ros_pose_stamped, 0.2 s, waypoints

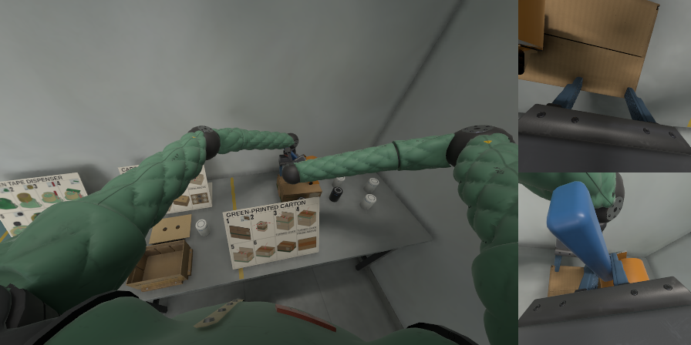R 807 -137 1059, 87 -22 -44, 14 -75 65, 22. L 858 -109 898, -25 -5 -97, -19 98 0, 77. Base. Camera 143 3 1674, 67 6 -74, 9 -100 0
right_pose: {position: {x: 0.8073, y: -0.1370, z: 1.0591}, orientation: {x: 0.816, y: 0.233, z: 0.458, w: 0.265}}
right_gripper: {position: 0.0220}
left_pose: {position: {x: 0.8577, y: -0.1088, z: 0.8984}, orientation: {x: 0.093, y: -0.987, z: 0.011, w: 0.127}}
left_gripper: {position: 0.0772}
base: {forward: 0.0000, left: 0.0000, turn_left: 0.000}

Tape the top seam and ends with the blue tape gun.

right_pose: {position: {x: 0.8025, y: -0.1079, z: 1.0423}, orientation: {x: 0.797, y: 0.254, z: 0.452, w: 0.309}}
right_gripper: {position: 0.0000}
left_pose: {position: {x: 0.8568, y: -0.1087, z: 0.8891}, orientation: {x: 0.095, y: -0.987, z: 0.011, w: 0.129}}
left_gripper: {position: 0.0776}
base: {forward: 0.0000, left: -0.0001, turn_left: 0.000}
